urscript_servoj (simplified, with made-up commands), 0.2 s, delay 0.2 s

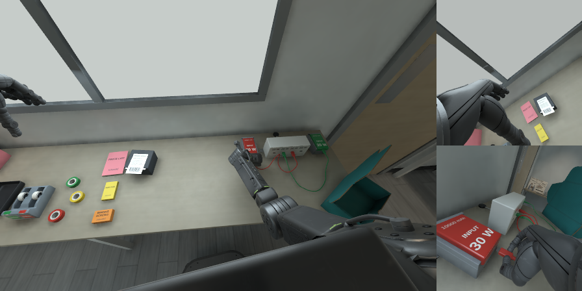R joints 21 1 -10 56 -42 -72 124, 551 -292 44, 38 -9 -92, -11 -99 5, 2, tips 15 29 91, 15 49 92, 5 38 52, -9 35 47, -18 35 43. L joints 153 75 -132 119 88 -73 42, 467 326 540, 0 0 -100, -100 0 0, 81, tips 13 10 103, 18 -89 104, 3 -90 105, -11 -90 102, -24 -88 86. Torso joints 859. Base. Head -12 52. Camera 127 -14 772, 60 -13 -79, -21 -98 0
right: servoj([0.3680, 0.0241, -0.1688, 0.9748, -0.7352, -1.2580, 2.1711])
right: rq_move(249)
right: set_thumb([0.015, 0.029, 0.091])
right: set_index([0.015, 0.049, 0.092])
right: set_middle([0.005, 0.038, 0.052])
right: set_ring([-0.009, 0.035, 0.047])
right: set_little([-0.018, 0.035, 0.043])
left: servoj([2.6735, 1.3062, -2.2961, 2.0715, 1.5381, -1.2677, 0.7281])
left: rq_move(0)
left: set_thumb([0.013, 0.010, 0.103])
left: set_index([0.018, -0.089, 0.104])
left: set_middle([0.003, -0.090, 0.105])
left: set_ring([-0.011, -0.090, 0.102])
left: set_little([-0.024, -0.088, 0.086])
set_torso([0.859])
set_base([0.000, 0.000, 0.0000])
set_head([-0.2077, 0.9084])

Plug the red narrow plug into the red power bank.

right: servoj([0.4048, 0.0189, -0.1673, 0.9137, -0.7440, -1.2451, 2.1975])
right: rq_move(254)
right: set_thumb([0.019, 0.054, 0.069])
right: set_index([0.022, 0.023, 0.069])
right: set_middle([0.005, 0.038, 0.053])
right: set_ring([-0.009, 0.036, 0.047])
right: set_little([-0.018, 0.035, 0.042])
set_head([-0.2101, 0.9087])
